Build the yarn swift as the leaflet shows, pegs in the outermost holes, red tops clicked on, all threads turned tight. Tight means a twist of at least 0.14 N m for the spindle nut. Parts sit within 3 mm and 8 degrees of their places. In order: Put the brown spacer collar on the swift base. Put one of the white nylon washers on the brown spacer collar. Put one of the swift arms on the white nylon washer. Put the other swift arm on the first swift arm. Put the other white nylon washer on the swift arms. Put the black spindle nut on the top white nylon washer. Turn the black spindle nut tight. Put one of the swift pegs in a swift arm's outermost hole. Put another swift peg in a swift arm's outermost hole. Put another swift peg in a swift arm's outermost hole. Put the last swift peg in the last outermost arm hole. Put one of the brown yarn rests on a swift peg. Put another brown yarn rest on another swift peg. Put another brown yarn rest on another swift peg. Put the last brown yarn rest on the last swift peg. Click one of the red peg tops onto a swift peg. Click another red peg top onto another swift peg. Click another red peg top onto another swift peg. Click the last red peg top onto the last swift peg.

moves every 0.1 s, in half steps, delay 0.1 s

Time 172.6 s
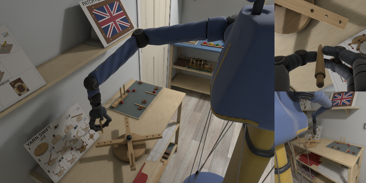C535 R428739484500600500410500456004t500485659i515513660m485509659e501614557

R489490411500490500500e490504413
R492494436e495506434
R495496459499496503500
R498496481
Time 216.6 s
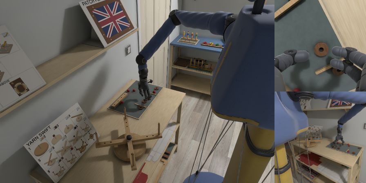C535 R504763601500600500546500411047t500464659i515534660m485534660e572610653

R499544494500486500500
R498538496
R503526497
R504518498
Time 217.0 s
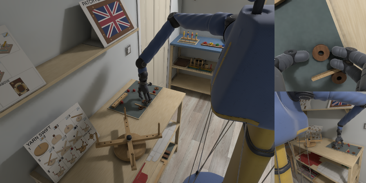C535 R504772600501600500552500415047t500464659i515534660m485534660e570615651

R501508497
R501506497t500503500i500496500m500496500
Rt500504500i500495500
hold
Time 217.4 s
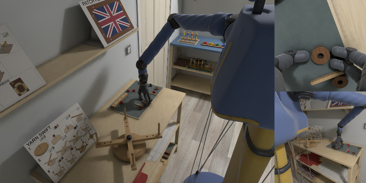C535 R504772600500600500552500415043t500466658i515532660m485532659e570616651

Rt500506501i500496501m500496501
Ri500496501m500496501
Ri500496501m500496501
Rt500503501i500495501m500496501
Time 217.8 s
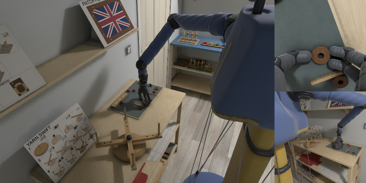C535 R503772600500600500552500414035t500471658i515528660m485529659e570616651

Rt500498500i500500501m500496500
Rt500499500i500499500m500499500
Rt500501498i500499499m500499499
Rt500504498i500498499m500498499
Rt500505499
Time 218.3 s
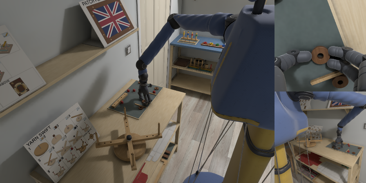C535 R503772600500600500552500414034t500470657i515526659m485527659e570616651

Ri500496500m500497500
hold
hold
R504496498
R503486497
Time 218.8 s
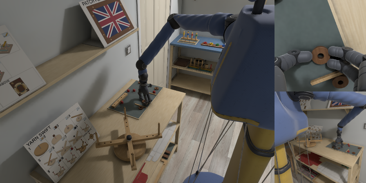C535 R504772600500600500552500414032t500471658i515526660m485526659e570616651

R500472491t500505499i500495499m500496499e499484503
R497458479500498500500t500504499i500496499e494478501
R495452454500494500500m500497500e482478493
R496450425500492500500t500503499
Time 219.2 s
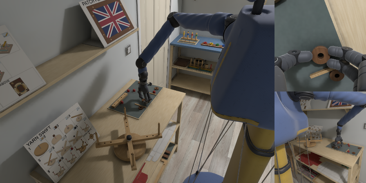C535 R503766596500600500553500415032t500472658i515526660m485526660e569612651

R490446402502488499500
R491448388502484499500t500504499m500497499
R487448381500480500500m500496498e433482457
R488450378499478498500t500505498i500495498
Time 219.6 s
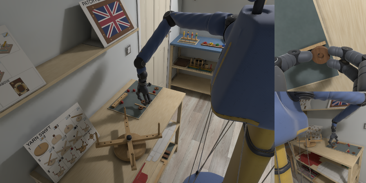C535 R501755574499600500562501422032t500472658i515526660m485526660e557609645

R488452378499476498500
R491456380499476498500e429488442
R488454378500476500500e425486433
R488454377500474500500e424486426
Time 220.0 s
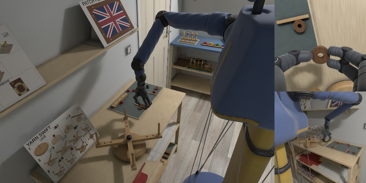C535 R498744546499600500576500436032t500472658i515525660m485526660e541605632

R490458378500472500500e427488423
R490458378500472500500e426482416
R489458376499472498500
R488458377499470498500
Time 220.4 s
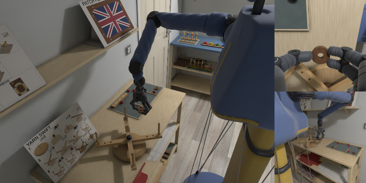C535 R495736520500600500588500453031t500472658i515525660m485526660e525601614

R488460378500470500500
R490462378500472500500e442482401
R489462376500472500500
R489460374500472500500
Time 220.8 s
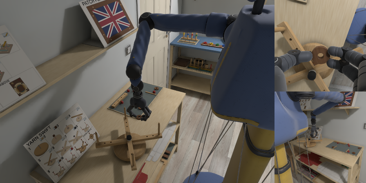C535 R492729499500600500595500470031t500472658i515525660m485526660e512597594

R489464374500472500500
R488462377500472500500e457480392
R489464374500474500500e462480388
R490464373498474501500e470480391
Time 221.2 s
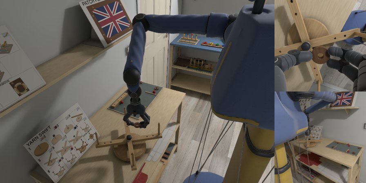C535 R490722473500600500599500489031t500472658i515525660m485526660e502593570

R489462374498476501500
R489468374500478500500
R490470373500480500500
R489472376498482501500
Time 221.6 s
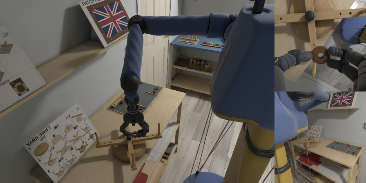C535 R487715444501600500600499508031t500472658i515525660m485526660e498590546

R491476390499486503500
R494484411499488503500
R496494436e500496441
R496500460500496500500
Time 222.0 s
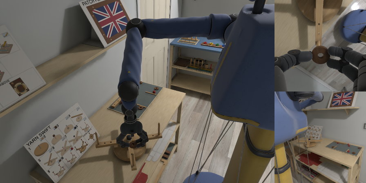C535 R485712428500600500599500515031t500472658i515525660m485526660e497588528

R499500483
hold
R504500500498500501500
R503498501
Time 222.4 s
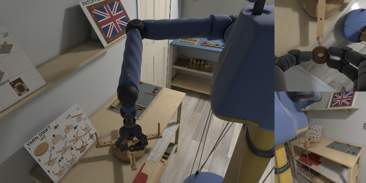C535 R485713425500600500599500515031t500472658i515525660m485526660e497588525

R503500503
R500514509501500502500
R498532516503500503500
R499542513
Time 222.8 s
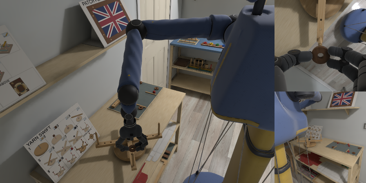C535 R484716427499600501599501515031t500472658i515525660m485526660e497590526

R502540504
R502534499
R502526499
R502518499
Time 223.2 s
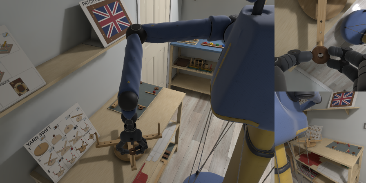C535 R484724428499600501599501515031t500472658i515525660m485526660e497595525

R502514499
R503514501
R503514501
R503516501
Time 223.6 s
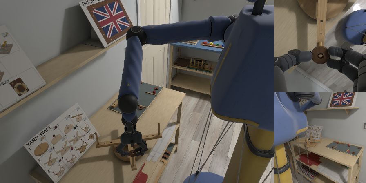C535 R484728428499600501599501515031t500472658i515525660m485526660e497598525

R502522499
R502538499
R500554500
R502566499
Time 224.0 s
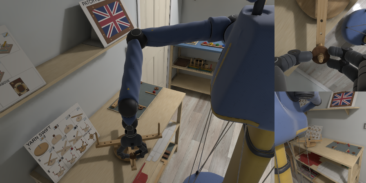C535 R484735428499600501599500515031t500472658i515525660m485526660e497603524

R502568499
R502558499
R502548499e506546499
R504534500e506548504
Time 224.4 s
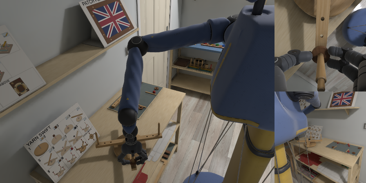C535 R484748428499600501599500515031t500472658i515525660m485526660e498613522

R503520501e506540508
R502508499e503524503
Re502510499
hold
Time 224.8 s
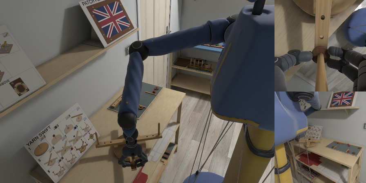C535 R484751428499600501599501515031t500472658i515525660m485526660e499618523

hold
hold
Rt500504499i500494497
R502498504
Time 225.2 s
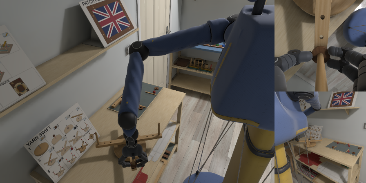C535 R484751428499600501599501515032t500471658i515525660m485526660e499618523

hold
Rt500503499i500496498m500498499
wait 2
Rt500502500i500498500m500499500
Rt500501500i500499500m500499500
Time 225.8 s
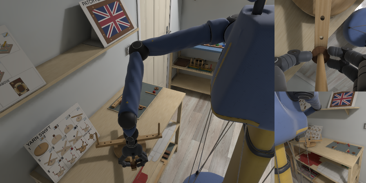C535 R484751428499600501599501515032t500471659i515525660m485526659e499618523

Rt500498500i500502500m500501500
Rt500497500i500503500m500503500
Rt500496500i500505500m500504500
Rt500496500i500505500m500505500
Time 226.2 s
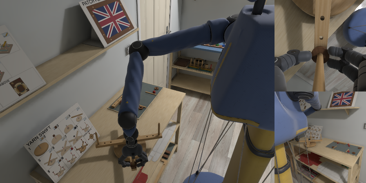C535 R484751428499600501599501515036t500469659i515527660m485527660e499618523

Ri500504500
Ri500503500
hold
Rt500501500
hold
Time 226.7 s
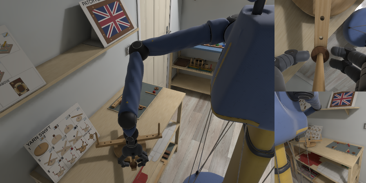C535 R484751428499600501599501515043t500466659i515532660m485532660e499618523

hold
R502480499
R502456499
R502430499
R503410501
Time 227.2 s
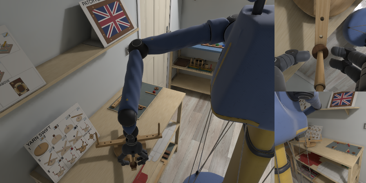C535 R484744428499600501599501515042t500467659i515532660m485532660e498613525

R503390501
R504386509t500498500i500502500m500502500
R513424551
R523474597m500502500
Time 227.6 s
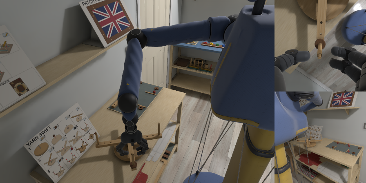C535 R485723435498600501599502515045t500465659i515533660m485533660e497600532

R529506627
R531514631e512498617
R532516628
R530514624
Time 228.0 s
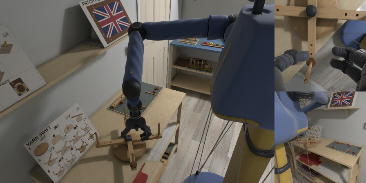C535 R491726459498600501599502515046t500465659i515534660m485534660e499599557

R530516624
R529516622501500497500
R530518624e539498614
R530518624
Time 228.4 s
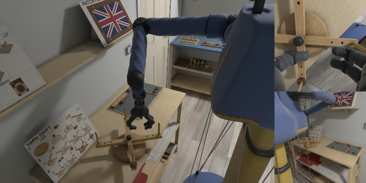C535 R497729485499600501599501515046t500465659i515534660m485534660e507600582

R529516621
R529516621
R529518621e563502610
R530518624e570498611
